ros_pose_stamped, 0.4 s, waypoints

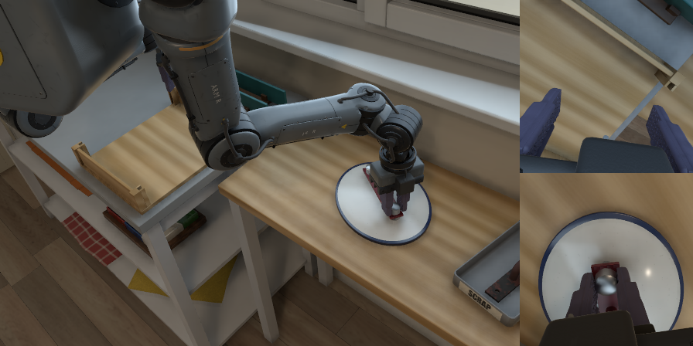R 321 -440 833, 0 0 -100, -60 80 0, 24. L 454 92 982, 0 0 -100, 0 -100 0, 94. Base. Camera -420 -546 1643, 64 36 -68, 37 -92 -14
right_pose: {position: {x: 0.3212, y: -0.4405, z: 0.8332}, orientation: {x: 0.319, y: -0.948, z: 0.000, w: 0.001}}
right_gripper: {position: 0.0239}
left_pose: {position: {x: 0.4542, y: 0.0924, z: 0.9818}, orientation: {x: -1.000, y: 0.000, z: -0.001, w: 0.000}}
left_gripper: {position: 0.0940}
base: {forward: 0.0000, left: 0.0000, turn_left: 0.000}

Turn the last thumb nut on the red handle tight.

right_pose: {position: {x: 0.3212, y: -0.4397, z: 0.8332}, orientation: {x: 0.224, y: -0.975, z: 0.000, w: 0.001}}
right_gripper: {position: 0.0394}
left_pose: {position: {x: 0.4537, y: 0.0923, z: 0.9816}, orientation: {x: -1.000, y: 0.000, z: 0.000, w: 0.000}}
base: {forward: -0.0001, left: -0.0002, turn_left: 0.000}
